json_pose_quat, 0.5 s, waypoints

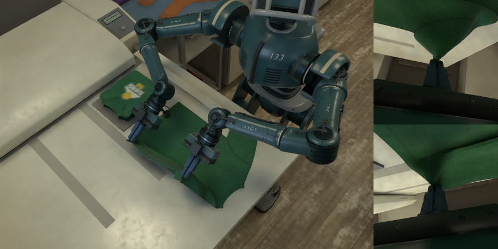R 580 -198 969, 82 -1 -58, 1 100 -1, 3. L 573 76 1033, 76 1 -65, -1 100 0, 3. Base. Camera 928 500 2040, -39 -45 -80, -71 71 -5
{"right": {"position": [0.580, -0.198, 0.969], "rotation": [0.460, 0.002, 0.888, -0.007], "gripper": 0.003}, "left": {"position": [0.573, 0.076, 1.033], "rotation": [0.419, -0.007, 0.908, 0.001], "gripper": 0.003}, "base": [0.000, 0.000, 0.000]}

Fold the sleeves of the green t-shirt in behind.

{"right": {"position": [0.592, -0.199, 0.977], "rotation": [0.459, 0.005, 0.888, -0.009], "gripper": 0.001}, "left": {"position": [0.592, 0.077, 1.046], "rotation": [0.418, -0.006, 0.908, 0.002], "gripper": 0.000}}
